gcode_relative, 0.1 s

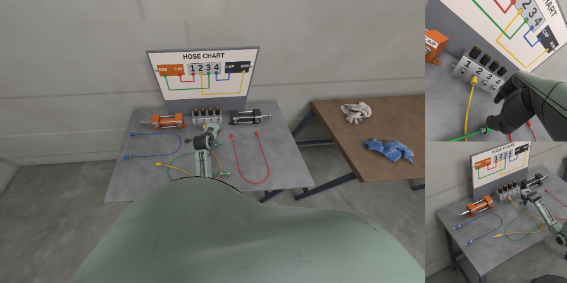R 576 -198 96, 16 -21 -96, 79 -56 25, 19, tips 19 29 149, 20 83 150, 8 52 89, -13 48 79. Base. Head -20 57. Camera 95 -24 831, 51 -19 -84, -35 -94 0

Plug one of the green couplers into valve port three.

G91 G1 X-5.9 Y-2.1 Z-0.8 A-1.7 B3.4 C5.3 S19.2
